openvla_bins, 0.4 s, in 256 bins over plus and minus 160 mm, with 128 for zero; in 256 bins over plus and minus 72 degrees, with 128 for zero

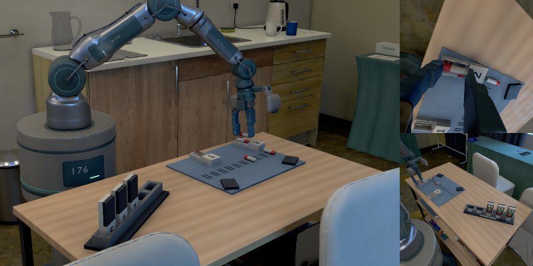R 188 3 2009, 12 97 22, 80 4 -60, 48. Base. Camera 697, 2 -95 -32

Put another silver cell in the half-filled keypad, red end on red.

128 130 129 128 128 128 126 128 128 128
